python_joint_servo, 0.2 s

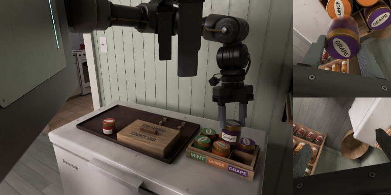R joints 124 3 -83 127 -75 32 -140, 317 -16 418, 0 0 -100, 0 100 0, 110. L joints 85 34 -96 85 -71 4 54, 572 228 162, 0 -21 -98, 100 4 -1, 55. Torso joints 879. Camera 250 -279 459, 9 93 -34, 99 -11 -4
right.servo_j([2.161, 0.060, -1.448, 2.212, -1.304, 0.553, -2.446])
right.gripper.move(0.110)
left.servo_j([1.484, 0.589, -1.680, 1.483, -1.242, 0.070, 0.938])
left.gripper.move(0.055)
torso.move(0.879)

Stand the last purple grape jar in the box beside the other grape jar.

right.servo_j([2.162, 0.057, -1.447, 2.212, -1.304, 0.553, -2.443])
left.servo_j([1.463, 0.488, -1.697, 1.310, -1.215, 0.089, 0.871])
left.gripper.move(0.045)
